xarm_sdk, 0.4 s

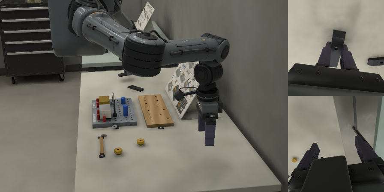R 401 -356 200, 0 0 -100, 0 -100 0, 94. L 185 824 44, 0 0 -100, 40 -92 0, 26. Base. Camera 132 -1548 793, 6 93 -35, 100 -7 -2
right.set_servo_cartesian([401.1, -355.6, 199.7, 180.0, 0.0, 0.0])
right.set_gripper_position(850)
left.set_servo_cartesian([184.6, 824.1, 43.9, -180.0, 0.1, 23.5])
left.set_gripper_position(239)
base.move(0.0, 0.0, 0.0)

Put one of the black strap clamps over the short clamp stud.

right.set_servo_cartesian([400.7, -355.0, 199.6, 180.0, 0.0, 0.0])
left.set_servo_cartesian([184.6, 824.1, 44.9, -180.0, 0.2, 23.6])
left.set_gripper_position(3)
base.move(-22.1, -3.3, -1.1)
